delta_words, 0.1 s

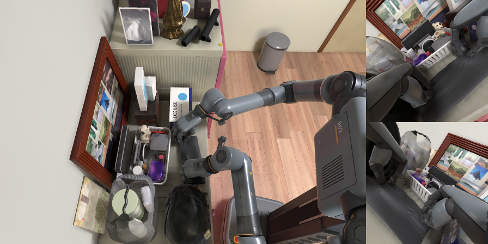R 14 925 464, -19 95 -26, -89 -28 -37, 4, tips 17 36 123, 24 57 124, 6 57 124, -14 58 121. L 48 922 316, -2 100 -1, 100 2 2, 0, tips 17 -41 121, 24 -56 124, 6 -56 124, -13 -52 121. Camera 2058, 1 86 51, 100 -2 0

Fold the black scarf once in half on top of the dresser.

R down 1 open 1t500499500i500500500m500500500r500499500 L left 1 up 2t500494498i500505498m500501499r500500500
